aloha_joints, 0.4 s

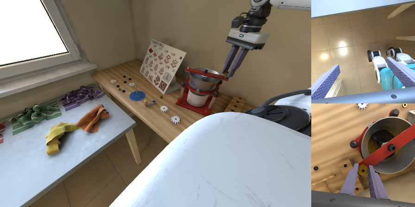R joints 41 128 -43 91 118 -94 -83, 206 -633 237, 0 0 -100, 85 -53 0, 26. L joints 3 125 39 124 -38 98 -130, 257 271 308, 0 0 -100, 0 -100 0, 128. Torso joints 395. Base. Head -46 43. Camera 128 -59 469, 51 -52 -68, -72 -70 0
[0.047, 2.185, 0.682, 2.156, -0.656, 1.712, -2.275, 1.00, 0.716, 2.242, -0.755, 1.582, 2.064, -1.637, -1.447, 0.20, 0.395, 0.000, 0.000, 0.000, -0.798, 0.750]

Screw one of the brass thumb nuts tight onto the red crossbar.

[0.046, 2.186, 0.682, 2.156, -0.656, 1.712, -2.275, 1.00, 0.727, 2.238, -0.778, 1.597, 2.055, -1.618, -1.441, 0.00, 0.395, 0.000, 0.000, 0.000, -0.797, 0.750]
